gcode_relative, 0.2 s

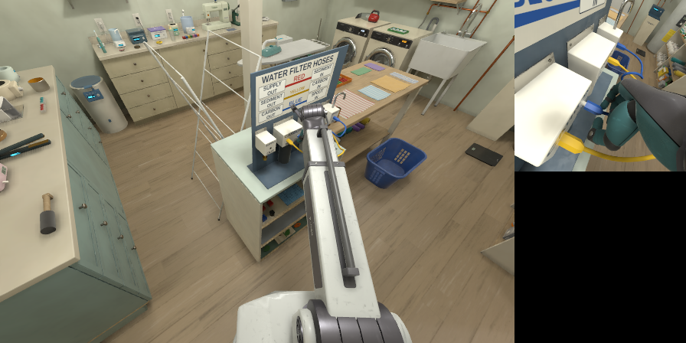R 727 -32 1094, 13 32 -94, 57 -80 -20, 5, tips 18 31 103, 19 65 104, 6 36 86, -9 31 78, -18 32 70. Base. Head 0 49. Camera 32 171 1682, 66 0 -75, 0 -100 0

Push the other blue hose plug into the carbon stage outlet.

G91 G1 X0.3 Y0.3 Z0.6 A0.0 B0.0 C0.0 S0.6
M100 (thumb) 0.0 3.3 -0.7
M100 (index) 0.5 -5.6 -0.9
